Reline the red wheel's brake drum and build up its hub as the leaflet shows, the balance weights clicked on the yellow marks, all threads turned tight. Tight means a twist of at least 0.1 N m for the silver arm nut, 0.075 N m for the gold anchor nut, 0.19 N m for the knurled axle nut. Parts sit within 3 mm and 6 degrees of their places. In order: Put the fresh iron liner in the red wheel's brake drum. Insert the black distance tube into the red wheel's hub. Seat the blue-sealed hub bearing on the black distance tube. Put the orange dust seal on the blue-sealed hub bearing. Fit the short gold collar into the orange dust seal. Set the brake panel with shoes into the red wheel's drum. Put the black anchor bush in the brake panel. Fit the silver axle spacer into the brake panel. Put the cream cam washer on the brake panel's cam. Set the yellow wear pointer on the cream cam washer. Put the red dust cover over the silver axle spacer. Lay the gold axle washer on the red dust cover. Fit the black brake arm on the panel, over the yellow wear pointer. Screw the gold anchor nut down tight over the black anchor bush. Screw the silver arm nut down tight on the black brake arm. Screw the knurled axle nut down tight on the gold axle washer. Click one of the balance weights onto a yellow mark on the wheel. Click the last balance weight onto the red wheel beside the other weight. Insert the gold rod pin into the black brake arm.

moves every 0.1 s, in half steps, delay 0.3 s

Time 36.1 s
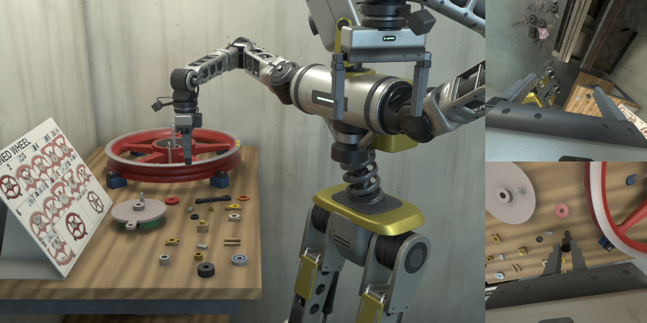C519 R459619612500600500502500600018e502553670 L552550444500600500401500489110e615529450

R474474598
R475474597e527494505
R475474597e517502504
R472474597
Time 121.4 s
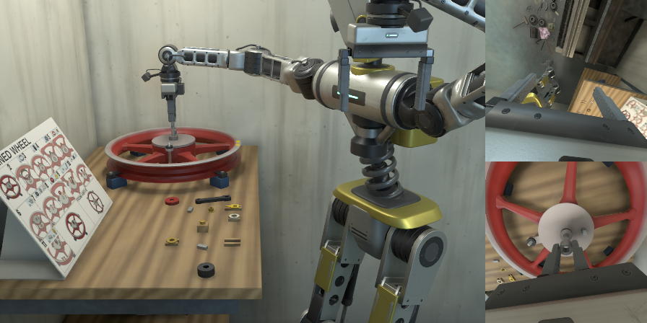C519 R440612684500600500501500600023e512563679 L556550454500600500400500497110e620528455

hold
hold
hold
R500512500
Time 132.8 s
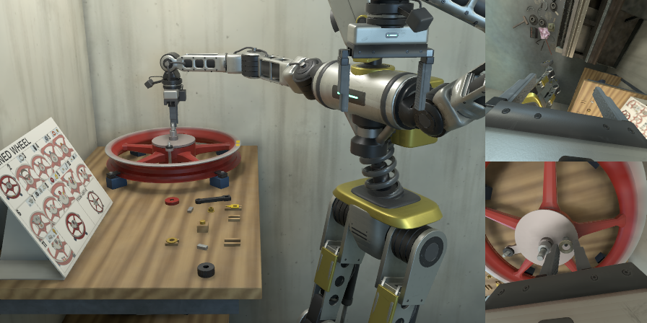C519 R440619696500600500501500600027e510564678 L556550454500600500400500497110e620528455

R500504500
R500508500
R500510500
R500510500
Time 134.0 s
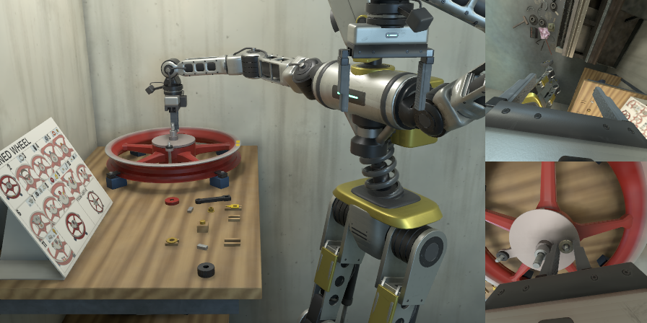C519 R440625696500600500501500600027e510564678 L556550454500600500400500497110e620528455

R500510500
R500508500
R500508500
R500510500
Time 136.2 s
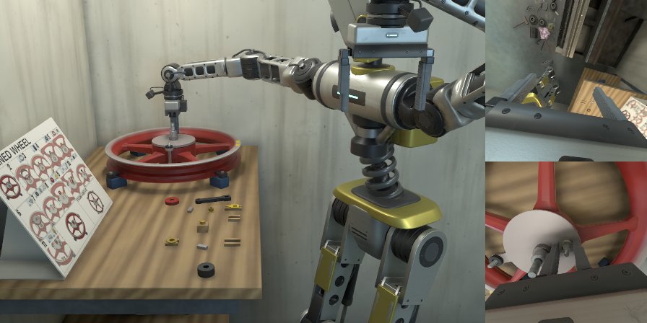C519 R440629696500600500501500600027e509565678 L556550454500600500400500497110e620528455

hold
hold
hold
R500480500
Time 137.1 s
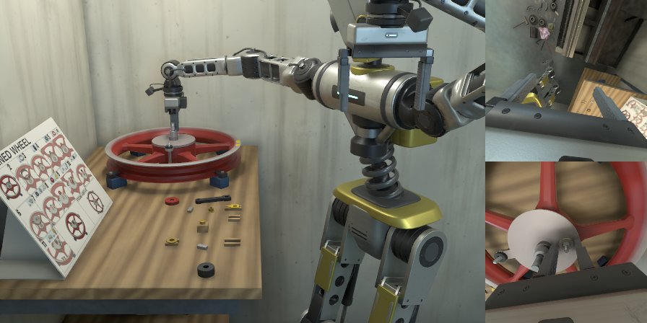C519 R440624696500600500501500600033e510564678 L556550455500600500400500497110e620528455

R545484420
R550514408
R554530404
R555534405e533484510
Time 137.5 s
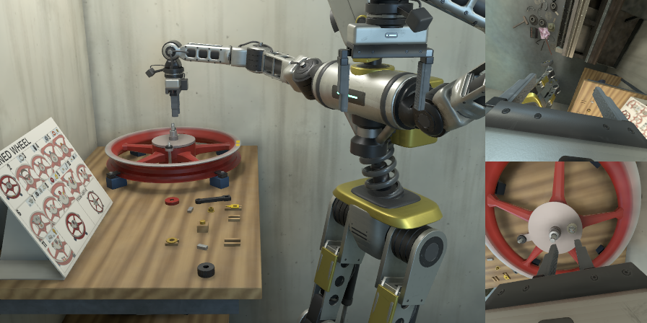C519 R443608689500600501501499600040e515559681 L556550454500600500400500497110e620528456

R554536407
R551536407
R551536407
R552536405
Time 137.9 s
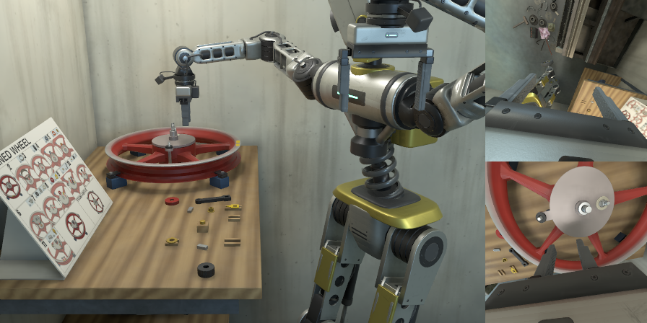C519 R455612669500600501501499600040e525552684 L556550454500600500400500497110e620528456

R552536405
R551534407
R550534408
R550534408
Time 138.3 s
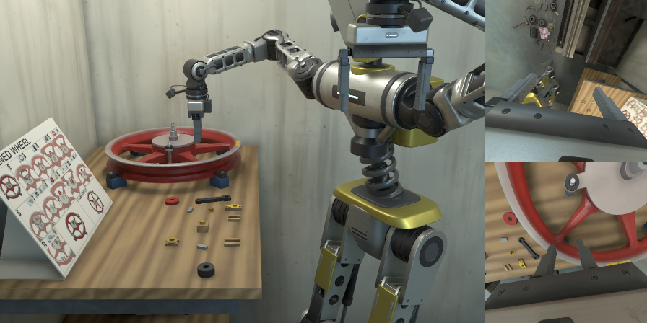C519 R466620649500600501501499600040e527550684 L556550454500600500400500497110e620528455

R550534408498500499500
R550536408
R550538408
R550538411
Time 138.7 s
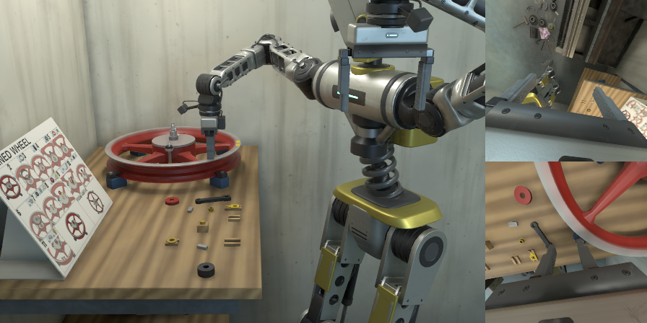C519 R477628628500600501501499600040e520555683 L556550454500600500400500497110e620528455

R546542416
R541544427
R527538450
R515530473e481526476
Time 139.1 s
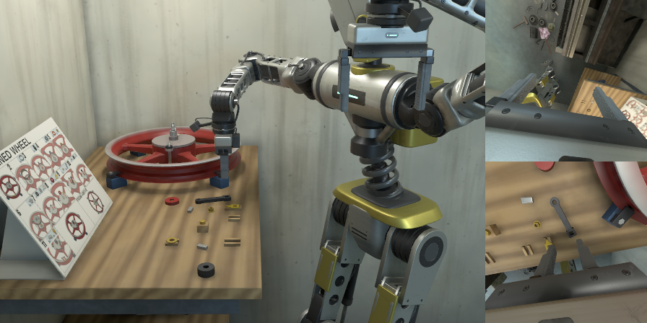C519 R486635610500600501501499600040e507569676 L556550454500600500400500497110e620528455

R506518490
hold
hold
hold
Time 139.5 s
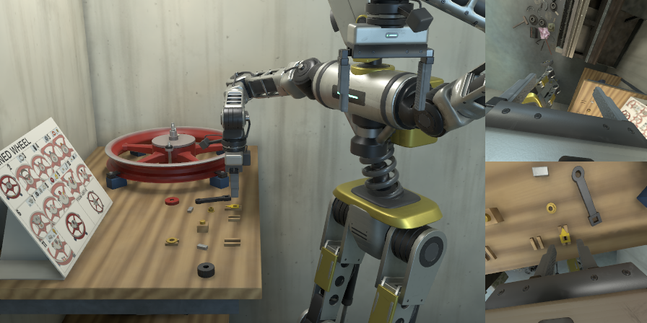C519 R494644596500600501501499600040e499581668 L556550454500600500400500497110e620528455

hold
R499510502
R499520502
R497530500
R497534500
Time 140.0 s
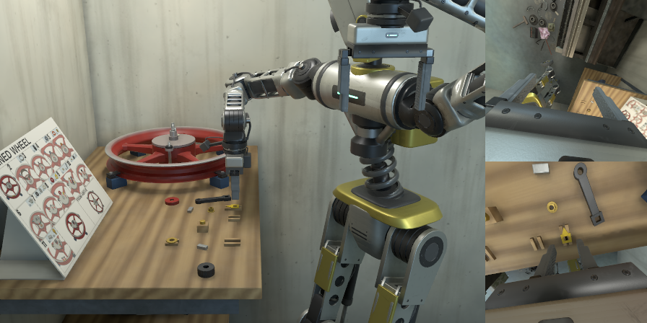C519 R494645596500600500501500600040e499581667 L556550454500600500400500497110e620528455

R499528502
R500518500
hold
R500502500
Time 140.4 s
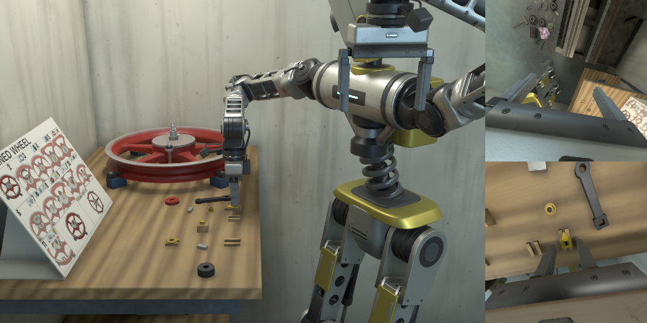C519 R494651596500600500501500600040e499583667 L556550454500600500400500497110e620528455

R500500500500500500460
hold
R500500500
hold
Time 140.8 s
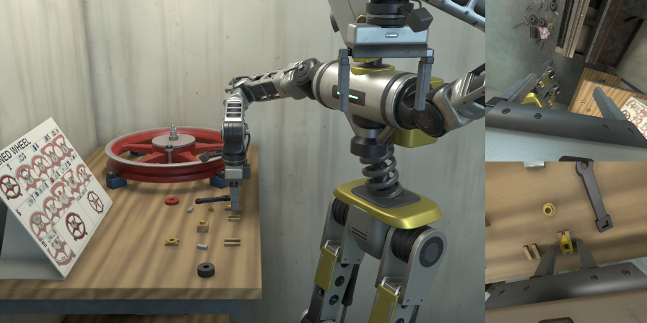C519 R494653596500600500501500600040e499584667 L556550454500600500400500497110e620528455

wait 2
R499480502
R496460507
R485442527
R473434550
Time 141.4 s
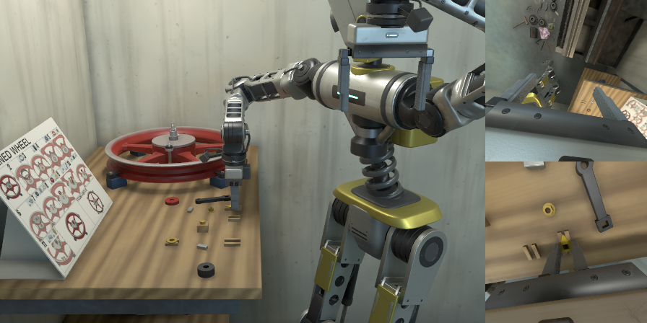C519 R494653596500600500501500600021e499584667 L556550454500600500400500497110e620528455

R464438567
R459448575
R455454583
R453460586
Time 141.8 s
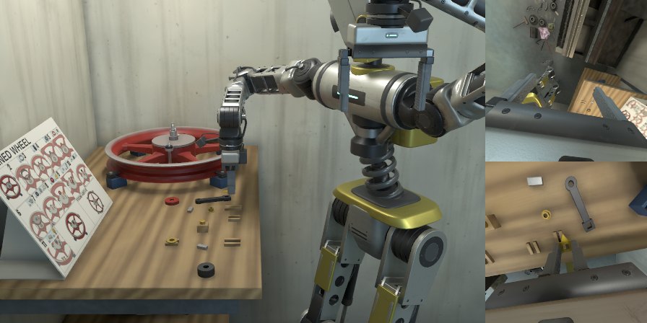C519 R491644600500600500501500600021e503575672 L556550454500600500400500497110e620528455

R451464587
R451466587
R451468587
R451468587e533480510
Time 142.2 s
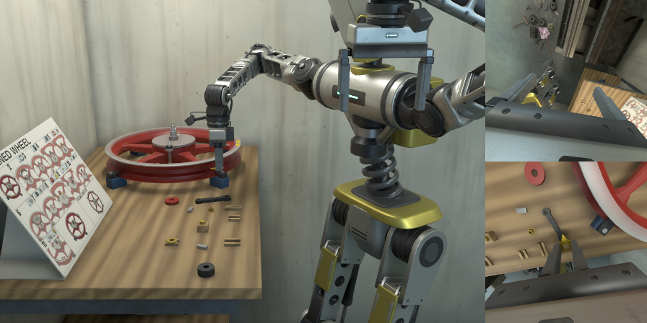C519 R481631620501600500501500600021e515559681 L556550454500600500400500497110e620528455

R453468586e525492508
R454468587
R453468589
R451466587
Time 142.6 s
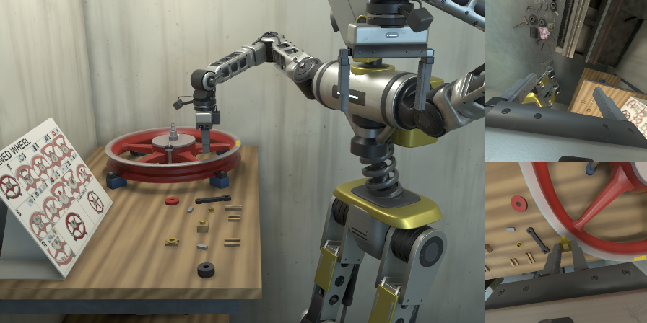C519 R472625637500600500501500600021e524551684 L556550454500600500400500497110e620528455

R451468587502500501500
R453470586
R451470587
R450472589
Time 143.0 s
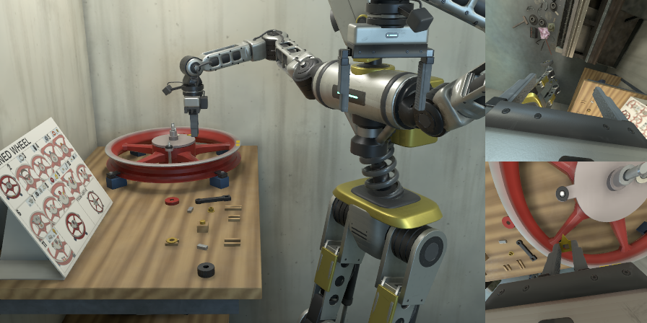C519 R460616659500600500501500600021e526551684 L556550454500600500400500497110e620528455

R450480592
R450494589
R459522573
R472546555
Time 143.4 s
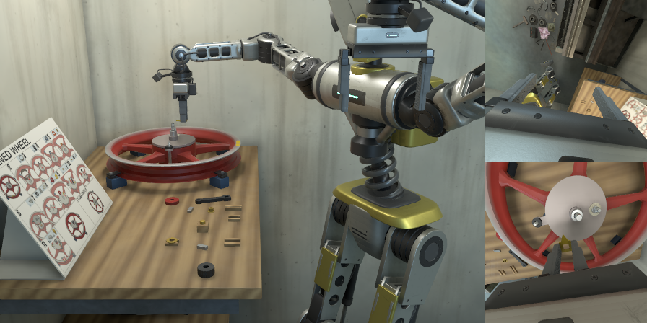C519 R449609678500600499501501600021e521554683 L556550454500600500400500497110e620528455

R484548531
R494538510
R497522500
R498510499
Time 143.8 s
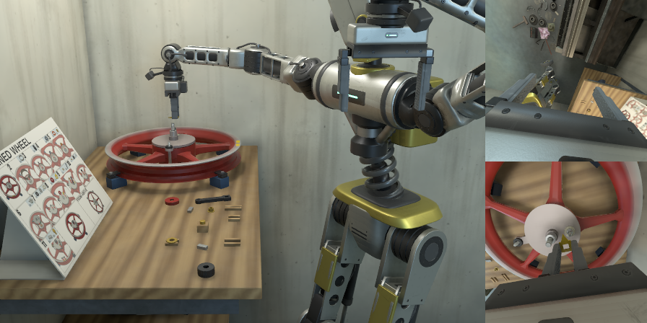C519 R441613694500600499501501600021e511562679 L556550454500600500400500497110e620528455

R498506499
R500504500
hold
hold
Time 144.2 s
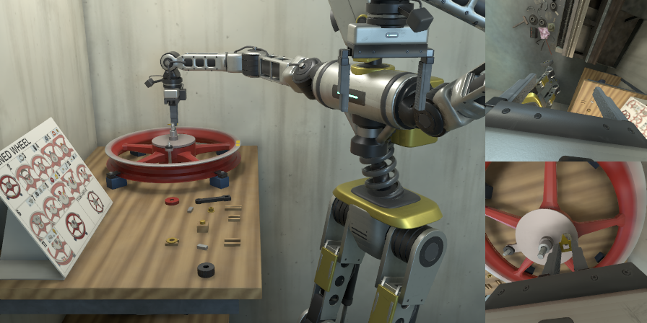C519 R440619696500600500501500600021e510564678 L556550454500600500400500497110e620528455

R500500500
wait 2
R500502500
R503504500
R503508500
R500510500
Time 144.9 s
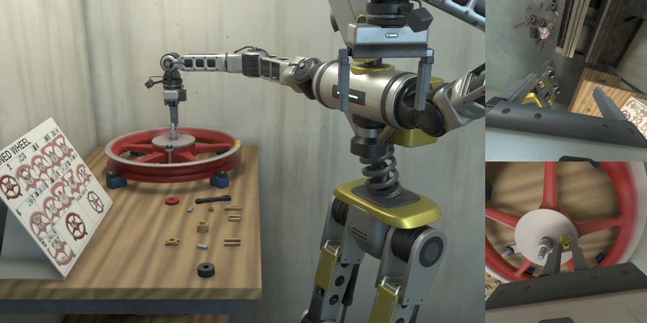C519 R440619696500600500501500600021e510564678 L556550454500600500400500497110e620528455

R500510500
R500510500
R500510500
R500510500
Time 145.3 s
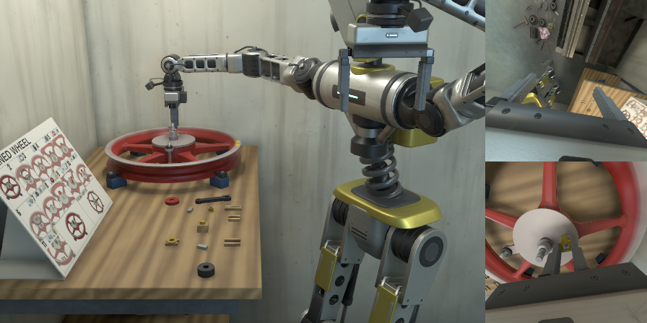C519 R440621696500600500501500600021e510563678 L556550454500600500400500497110e620528455

R500510500
R500510500
R500510500
R500510500
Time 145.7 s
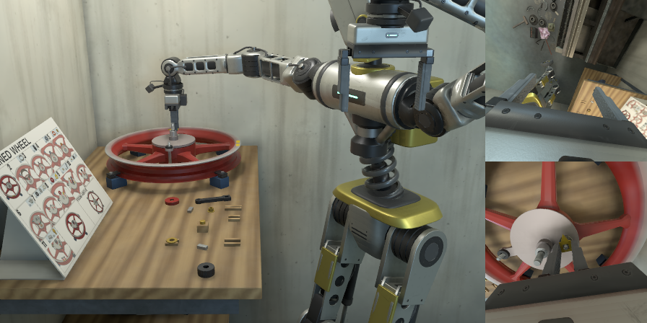C519 R440624696500600500501500600021e510564678 L556550454500600500400500497110e620528455

R500510500
R500510500
R500508500
R500508500
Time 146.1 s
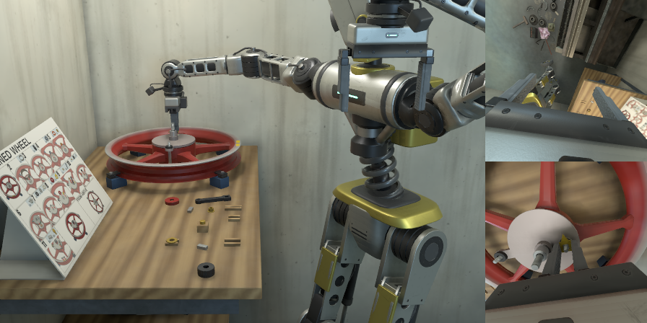C519 R440626696500600500501500600021e510564678 L556550454500600500400500497110e620528455

R500508500
hold
hold
R500504500
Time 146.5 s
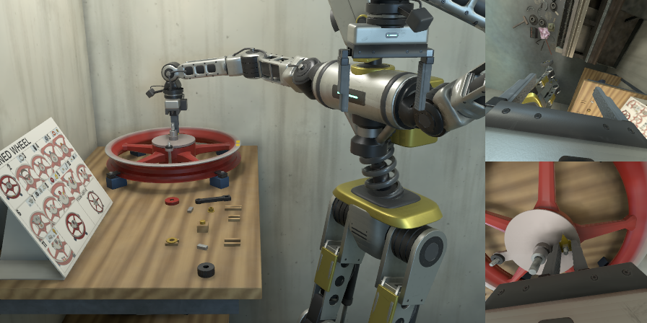C519 R440628696500600500501500600021e510564678 L556550454500600500400500497110e620528455

R500504500500500500510
R500504500500500500509
hold
hold
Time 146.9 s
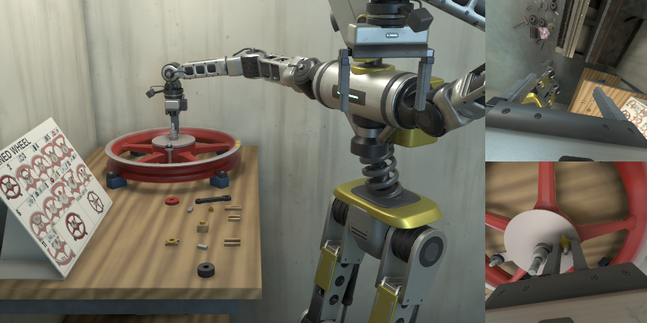C519 R440628696500600500501500600021e510564678 L556550454500600500400500497110e620528455

hold
hold
R498484499
R498460499
R500430500
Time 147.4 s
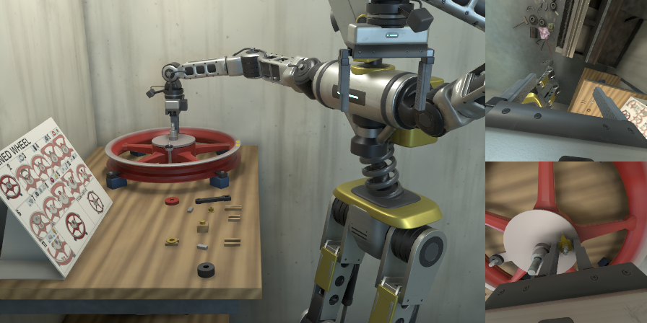C519 R440628696499600500501500600030e510564678 L556550454500600500400500497110e620528455

R502412494
R503424469
R504450437500500500530
R506482413
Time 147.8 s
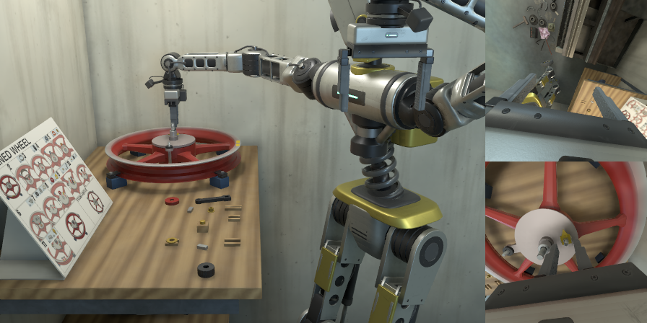C519 R440619696500600500501500600030e510563679 L556550454500600500400500497110e620528455

R509506400
R509522397
R509528397498500499500
R509532397
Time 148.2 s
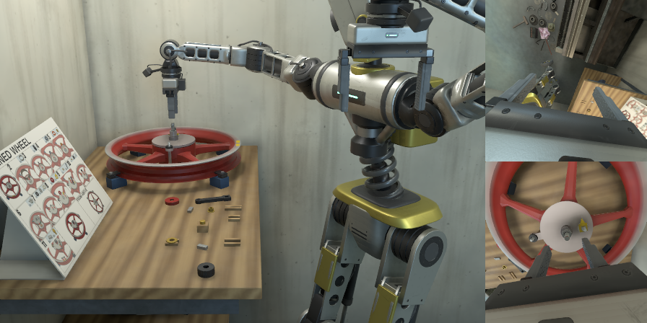C519 R441608681499600501501499600060e513560680 L556550454500600500400500497110e620528455

R508532399
R508530399
R508530399
R509532400
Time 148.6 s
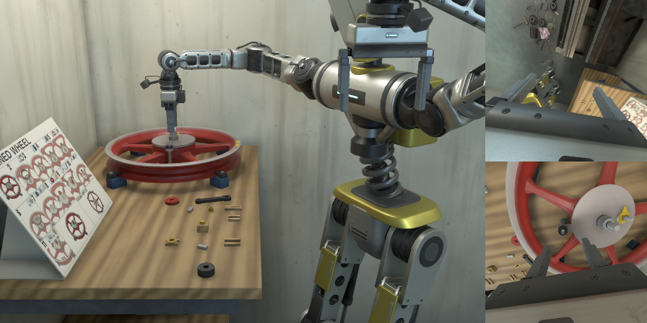C519 R443614658500600500501500600060e513560680 L556550454500600500400500497110e620528455

R509532400
R508534402e459538468
R508538402e460536463
R507544406e463542460
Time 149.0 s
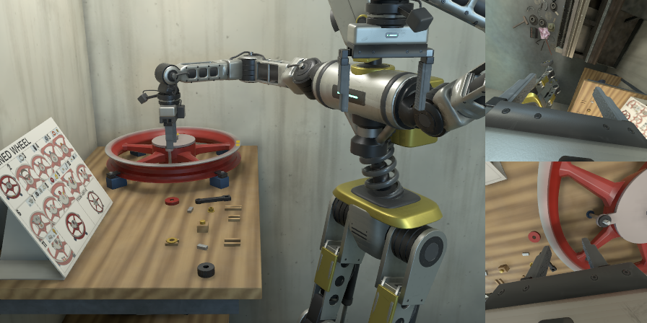C519 R445621636500600500501500600060e506567676 L556550454500600500400500497110e620528455

R508556417e468550457
R506572444e479542466
R502582473e493528484
R501566493
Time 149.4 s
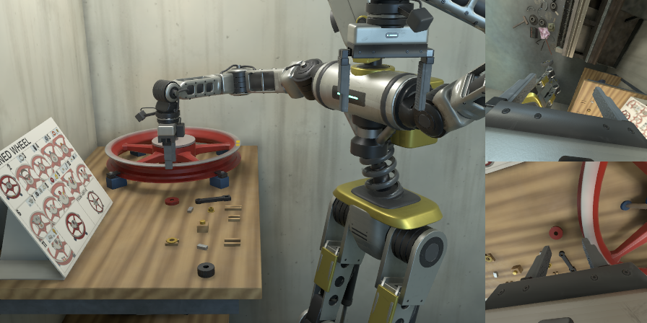C519 R447630615500600500501500600060e498577668 L556550454500600500400500497110e620529456

R500540500
R500518500
hold
R500500500
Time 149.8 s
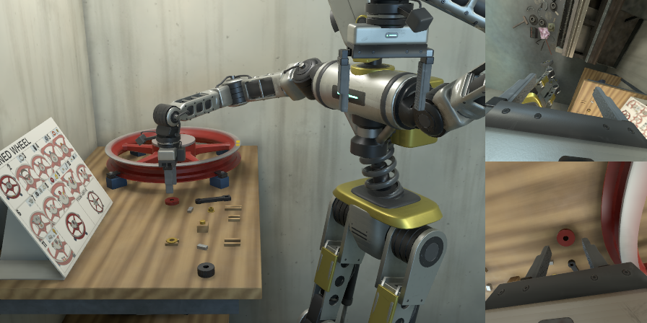C519 R447645609500600500501500600060e495584663 L556550454500600500400500497110e620529455

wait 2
R500510500500500500496
R500522500
R498532499
R497534500
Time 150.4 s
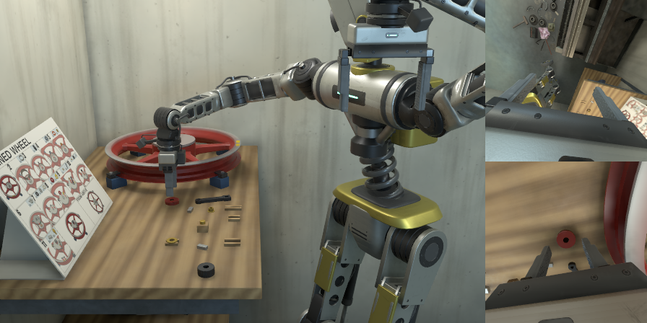C519 R447646609500600500501500600060e495584663 L556550454500600500400500497110e620528455

R500528500
R500518500
hold
hold
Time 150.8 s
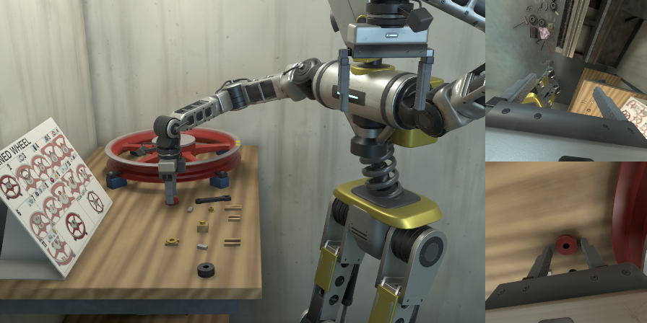C519 R447653609500600500501500600056e495587662 L556550454500600500400500497110e620528455

R500500500500502500460
R500500500500502500460
R500500500500500500460
hold
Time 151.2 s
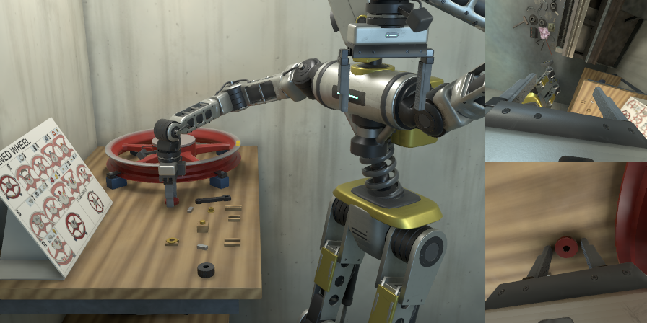C519 R447655609500600500501500600055e495587661 L556550454500600500400500497110e620528455

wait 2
R500478500
R500454500
R500426500
R500408503
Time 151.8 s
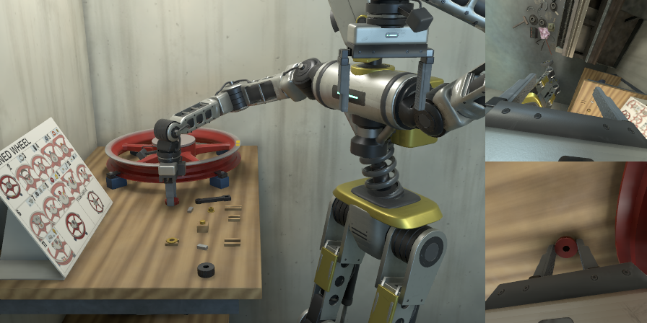C519 R447655609500600500501500600041e495588661 L556550454500600500400500497110e620528455

R498404524
R497412547
R493426570
R491442587
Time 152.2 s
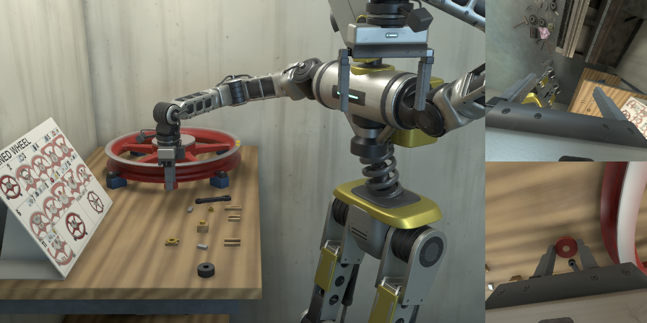C519 R447640609500600500501500600041e495583663 L556550454500600500400500497110e620528455

R490456597
R489462602
R491468603
R490470604
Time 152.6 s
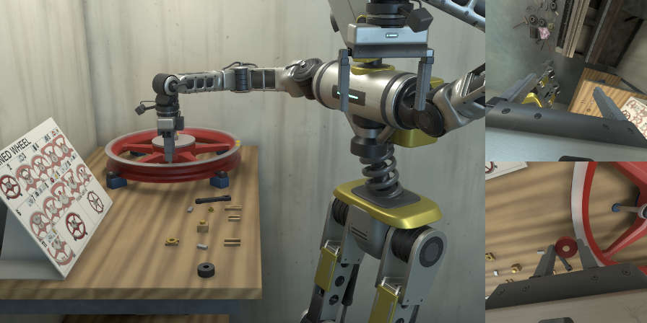C519 R445623624500600500501500600041e500574671 L556550454500600500400500497110e620528455

R490470604
R490470604
R490472604
R490476604
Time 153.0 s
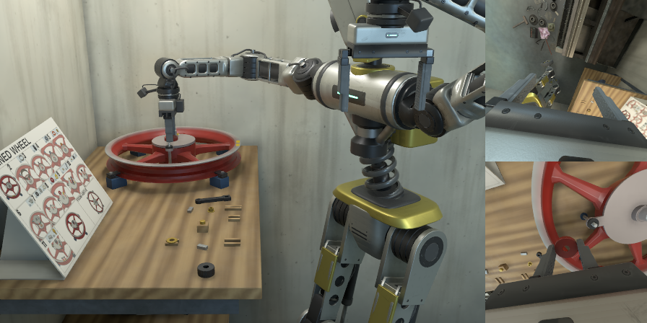C519 R443616647500600500501500600041e509565677 L556550454500600500400500497110e620528455

R489482602
R492492593
R493506563
R497516531
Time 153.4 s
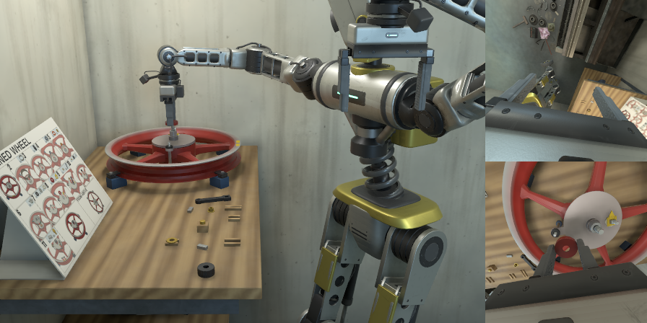C519 R441610667500600499501501600041e512561680 L556550454500600500400500497110e620528455

R498516511
R500510503
R500506500
R498504499
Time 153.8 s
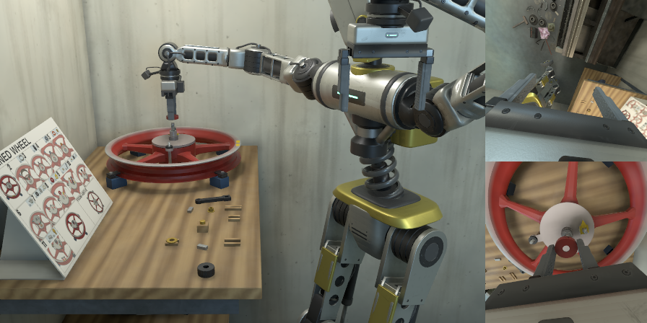C519 R440610684500600499501501600041e512562679 L556550455500600500400500497110e620529455

hold
hold
hold
hold
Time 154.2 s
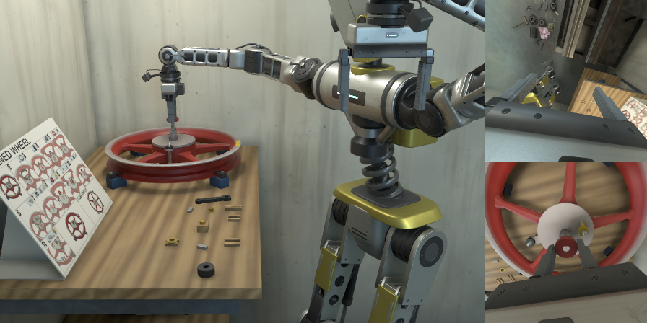C519 R440612684500600500501500600041e512562679 L556550454500600500400500497110e620528455

hold
R500502500
R501504498
R501506498
R500508500
R500510500
R500512500
